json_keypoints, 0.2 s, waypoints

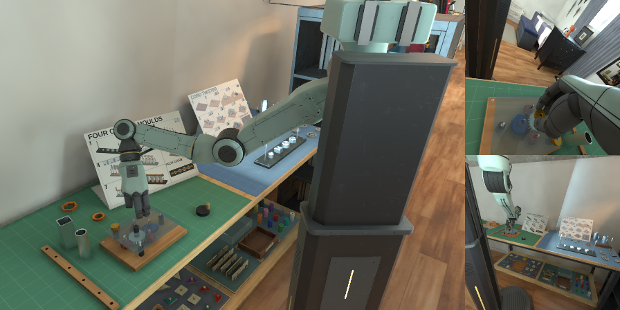R 112 595 122, 0 0 -100, -97 -24 0, 16, tips 19 38 148, 30 73 150, 8 73 150, -13 51 67. Base. Camera -801 357 821, 88 -5 -47, -4 -100 3
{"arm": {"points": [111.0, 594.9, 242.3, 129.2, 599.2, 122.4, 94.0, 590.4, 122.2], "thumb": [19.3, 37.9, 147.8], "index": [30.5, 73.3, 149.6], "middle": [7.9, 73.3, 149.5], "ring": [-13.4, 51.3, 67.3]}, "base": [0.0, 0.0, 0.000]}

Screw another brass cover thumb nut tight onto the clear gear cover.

{"arm": {"points": [61.1, 592.8, 237.1, 71.4, 596.8, 117.1, 51.9, 588.7, 117.0], "thumb": [21.8, 67.1, 136.7], "index": [27.9, 57.3, 143.6], "middle": [7.2, 58.3, 142.5], "ring": [-13.4, 50.5, 67.9]}, "base": [-0.1, 0.0, 0.000]}
